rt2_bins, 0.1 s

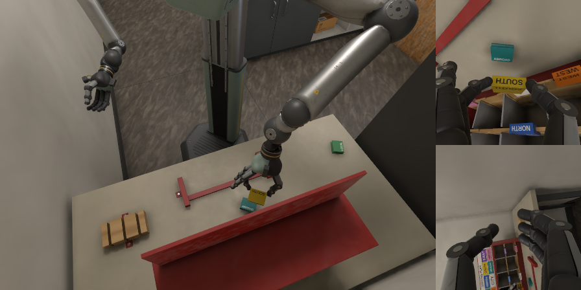R 500 -251 176, 93 33 -18, -16 -7 -98, 30, tips 0 -24 144, 23 23 146, 0 23 147, -23 23 147. L 456 477 122, 40 8 -91, -22 98 -1, 51, tips 0 36 145, 23 -83 143, 0 -32 146, -23 -85 142. Base. Camera 764 523 858, -44 -30 -85, -52 85 -2

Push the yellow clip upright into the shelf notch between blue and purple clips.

0 128 128 128 128 128 128 194 128 128 128 128 128 128 128 128 128 128 128 128 145 117 134 129 127 150 182 128 128 128 128 130 129 128 128 128 128 128 128 128 128 128
